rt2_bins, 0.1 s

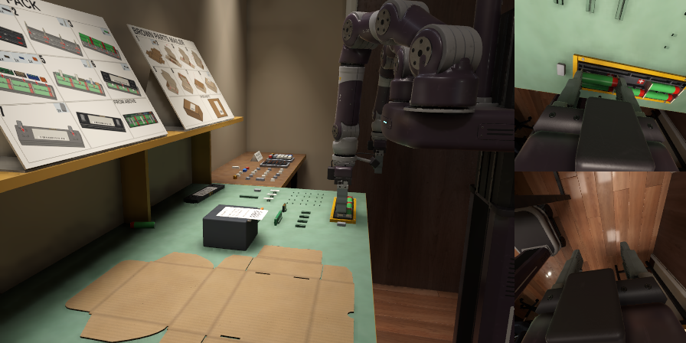R 114 -643 54, 0 -1 -100, 2 -100 1, 72. L 244 -124 38, 0 0 -100, 0 -100 0, 64. Base. Camera 226 1053 384, 23 -95 -21, -97 -23 1

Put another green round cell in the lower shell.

0 128 128 128 128 128 128 60 128 128 127 128 128 128 108 128 128 128
